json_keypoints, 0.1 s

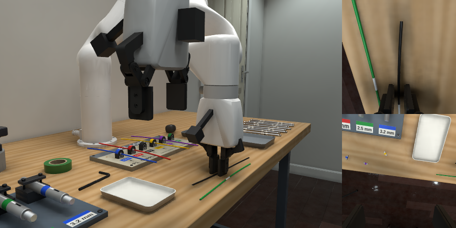R 500 -38 987, 0 0 -100, 0 100 0, 89. L 498 236 825, 0 0 -100, -97 25 0, 14. Camera 686 -372 1033, -45 88 -15, 89 45 0
{"right": {"points": [500.0, -37.6, 1107.2, 500.1, -92.1, 987.2, 500.0, 16.9, 987.2]}, "left": {"points": [498.1, 236.0, 945.2, 481.5, 240.4, 825.2, 514.6, 231.9, 825.2]}}

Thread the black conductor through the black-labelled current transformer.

{"right": {"points": [500.0, -37.5, 1107.1, 500.1, -92.1, 987.2, 500.0, 16.9, 987.1]}, "left": {"points": [497.9, 236.1, 943.2, 484.6, 239.6, 823.2, 511.0, 232.8, 823.2]}}
